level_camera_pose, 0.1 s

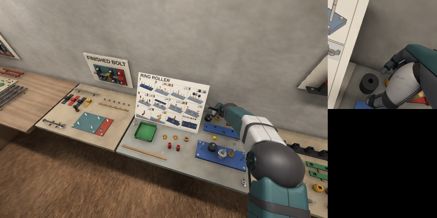R 292 690 552, -25 96 15, 53 1 85, 34, tips 15 13 124, 15 81 126, 7 44 74. Base. Head 66 49. Camera 773, 0 76 66, 100 0 0
R573672388475596515553501585034t500500500i500500500m500500500 B500500500 E500500

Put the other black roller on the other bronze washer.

R574676394474595517554500584033 E499500
